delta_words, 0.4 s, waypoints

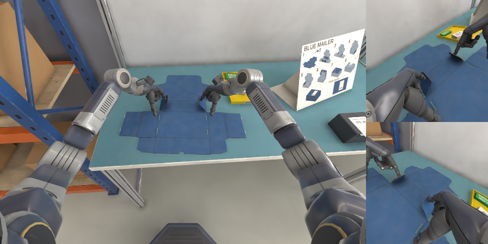R 109 543 523, -33 92 -20, -32 9 94, 66, tips 15 -8 124, 15 102 125, 6 43 75, -10 40 66, -22 39 60. L -107 542 523, 32 93 -19, -33 -8 -94, 67, tips 15 9 124, 15 -102 125, 6 -44 74, -10 -40 66, -21 -39 60. Base. Head 0 52. Camera 1508, 0 79 62, 100 0 0

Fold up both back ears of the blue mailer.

R left 21 down 23 away 2 tipaway 1 ccw 4 tipright 3 open 1t500500500i501501500r500500500l501500500 L right 21 down 23 away 1 tipaway 1 cw 4 tipleft 3 open 1t500500500i501500500m500500501r500500499l500500500 B500500500
